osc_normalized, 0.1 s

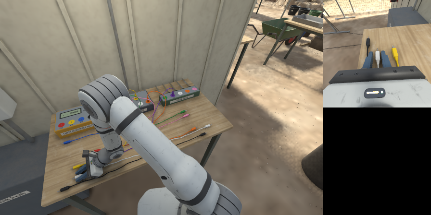R 279 507 15, -27 82 -50, 95 32 0, 24. Base. Camera 3 142 732, 69 -7 -72, -9 -100 0

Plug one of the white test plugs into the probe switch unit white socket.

[0.000, 0.000, 0.000, 0.000, 0.000, 0.000, 1.00, 0.000, 0.000, 0.000]
